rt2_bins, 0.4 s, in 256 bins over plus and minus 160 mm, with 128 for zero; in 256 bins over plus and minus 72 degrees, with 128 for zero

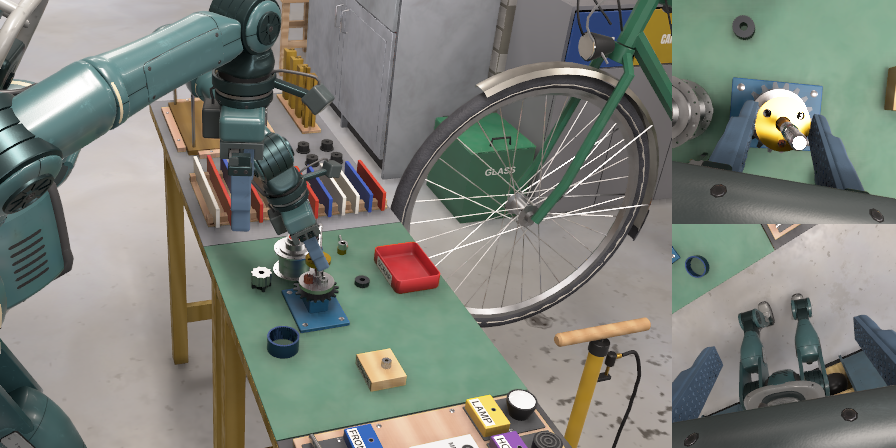R 402 -109 416, 0 0 -100, 0 -100 0, 110. L 520 219 116, 42 6 -91, 15 -99 1, 43. Base. Camera 430 -971 904, 8 85 -52, 100 -6 7

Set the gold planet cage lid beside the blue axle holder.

0 128 128 128 128 128 128 0 126 127 185 128 128 128 179 128 128 128
